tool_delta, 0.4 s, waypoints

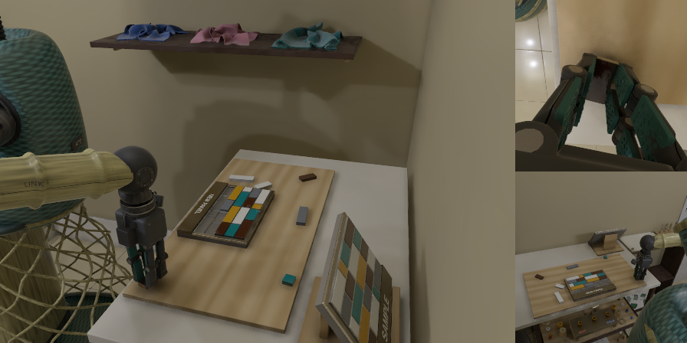R -230 566 666, -1 100 0, 87 1 -50, 22. Base. Camera 617, -1 46 89, 100 2 0

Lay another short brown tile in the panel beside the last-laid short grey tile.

R552499477500500494495 B500500500
